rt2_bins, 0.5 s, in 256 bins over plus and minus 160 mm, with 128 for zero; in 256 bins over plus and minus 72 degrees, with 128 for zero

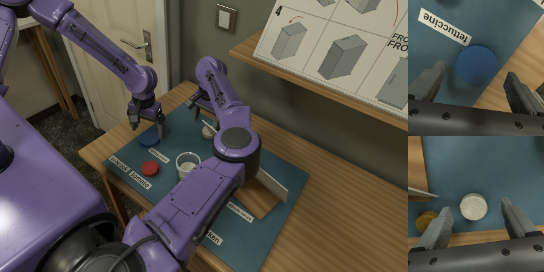R 592 -1 83, -1 0 -100, -10 99 0, 75. L 436 132 66, 0 0 -100, -37 93 0, 93. Base. Camera 75 -360 682, 56 39 -73, 63 -77 7

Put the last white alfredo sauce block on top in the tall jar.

0 135 126 123 128 128 129 50 128 128 127 128 129 129 2 128 128 128
